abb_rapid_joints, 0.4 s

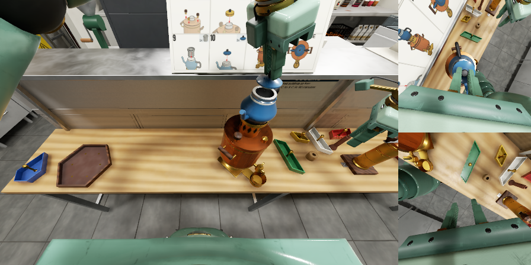R joints 118 88 -104 112 134 -120 20, 377 -464 282, -2 -1 -100, 71 -71 -1, 32. L joints 126 -5 -89 72 142 -89 31, 439 -165 455, 9 -38 -92, -96 -27 1, 15. Torso joints 322. Base. Head 0 52. Camera 148 -1 602, 62 0 -78, 0 -100 0
T_ROB_R: MoveAbsJ [118.2,87.9,-103.8,112.2,134.0,-120.0,20.3], vmax, fine, tool0;
T_ROB_R: g_MoveTo 31.6;
T_ROB_L: MoveAbsJ [125.7,-4.5,-88.6,72.3,142.1,-88.8,30.9], vmax, fine, tool0;
T_ROB_L: g_MoveTo 14.5;
Set_torso [322.2];
Set_base [0.0,0.0,0.0];
Set_head [-0.1,51.6];

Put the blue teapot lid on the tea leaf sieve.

T_ROB_R: MoveAbsJ [118.2,87.9,-103.8,112.2,134.1,-120.0,20.2], vmax, fine, tool0;
T_ROB_L: MoveAbsJ [125.6,-5.0,-88.4,71.9,141.7,-88.5,30.7], vmax, fine, tool0;
T_ROB_L: g_MoveTo 0.0;
